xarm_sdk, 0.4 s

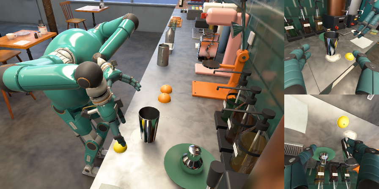R 458 -540 158, 27 15 -95, -39 92 4, 79, tips 0 -49 146, 12 48 147, -12 48 147. L 410 -314 165, 75 -58 -32, -61 -79 0, 112, tips 0 65 145, 12 -64 146, -12 -64 147. Camera 622 -965 611, -18 81 -56, 98 22 1
right.set_servo_cartesian([458.4, -539.7, 157.9, 177.9, 18.0, -157.4])
right.set_gripper_position(535)
right.move_thumb(0.0, -48.8, 145.6)
right.move_index(11.5, 47.7, 146.6)
right.move_middle(-11.5, 47.7, 146.9)
left.set_servo_cartesian([409.5, -314.4, 165.5, -179.1, -71.6, -38.3])
left.set_gripper_position(755)
left.move_thumb(0.0, 65.2, 145.4)
left.move_index(11.5, -64.0, 146.3)
left.move_middle(-11.5, -64.0, 146.6)

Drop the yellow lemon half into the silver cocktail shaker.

right.set_servo_cartesian([425.8, -496.8, 90.1, 176.3, 13.2, -153.7])
right.set_gripper_position(538)
right.move_thumb(0.0, -48.5, 145.2)
right.move_index(11.5, 47.4, 146.4)
right.move_middle(-11.5, 48.0, 146.9)
left.set_servo_cartesian([410.0, -314.4, 165.3, -179.1, -71.6, -38.2])
left.set_gripper_position(757)
left.move_thumb(0.0, 64.5, 145.4)
left.move_index(11.5, -64.5, 146.3)
left.move_middle(-11.5, -63.7, 146.3)
